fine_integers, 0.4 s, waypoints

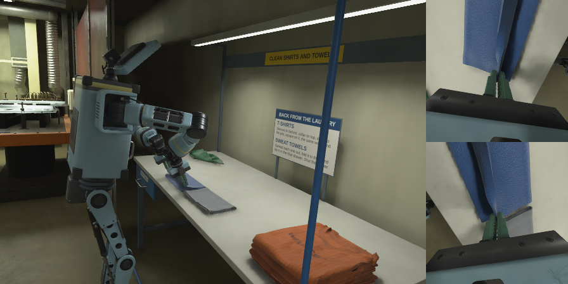R 379 -133 847, 41 -2 -91, 91 -5 41, 4. L 387 118 850, 40 -9 -91, -91 5 -41, 6. Base. Camera -291 -1533 1404, 50 84 -20, 86 -50 6
37918,-13253,84709,20441,19300,4183,405,38737,11754,84977,-19476,20928,-5045,575,0,0,0

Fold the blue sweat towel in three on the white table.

37404,-13178,83921,20323,19203,4410,0,38208,11795,84212,-19311,20768,-5311,720,-1,3,0
